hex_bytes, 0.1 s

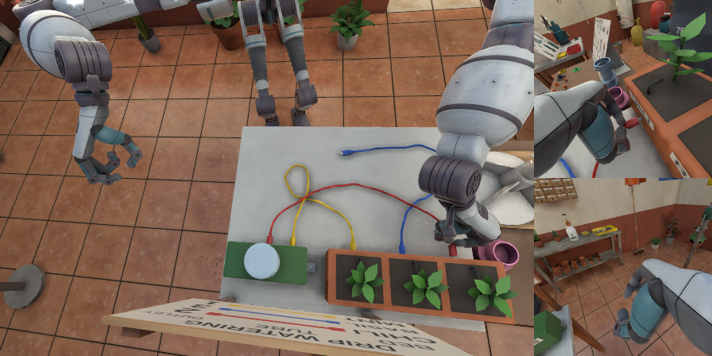R -421 548 237, 41 82 -40, -77 7 -63, 13, tips 24 35 133, 26 82 135, 9 54 93. L 374 746 81, -11 96 -26, -98 -6 19, 0, tips 24 -44 133, 28 -67 136, 9 -56 78. Base. Camera 792, -13 93 35, 99 14 0

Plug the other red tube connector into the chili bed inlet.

800800800800800800E378008008008008008008008008008057FE800800800800FFF8017E67F380781A7F3800800800800800800
